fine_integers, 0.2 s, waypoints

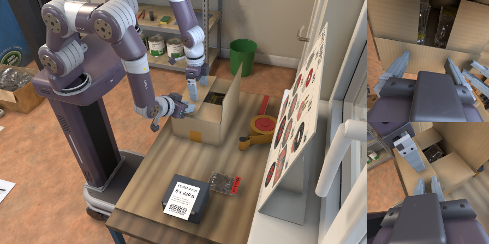R 414 -37 168, 29 78 -56, 94 -35 0, 20. L 417 73 163, 8 -1 -100, -3 -100 1, 94. Base. Camera 743 -815 896, -30 66 -69, 93 36 -6
41416,-3673,16753,-19568,-13544,-10386,2036,41693,7336,16349,31325,-410,1283,9394,0,0,0

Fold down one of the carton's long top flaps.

44229,-7273,19182,-18058,-14047,-10357,4639,41075,7509,15044,31342,-388,1042,9322,-17,5,2
